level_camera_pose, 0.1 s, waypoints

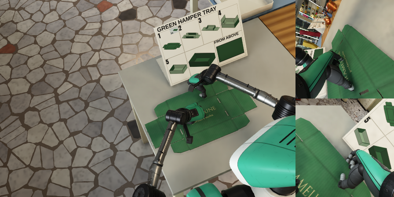R 74 1316 894, 9 99 -13, -58 16 80, 21, tips 16 19 107, 18 67 105, 6 43 74, -10 40 66, -22 39 60. L 46 1313 751, -14 93 34, -93 0 -37, 63, tips 13 6 125, 13 -99 125, 6 -45 63, -10 -42 56, -22 -42 51. Base. Camera 1327, -10 83 55, 99 12 0
R519829474509599487442516580021t500500500i500500500m500500500r500500500l500500500 L512828438486593534407500463063t500500500i500500500m500500500r500500500l500500500 B500500500

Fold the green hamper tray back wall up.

R526829473509599487439516577025i499507502m500501500r500499500 L511832438484594532407497463048t503490502i503510503m500501500r500501501 B500500501
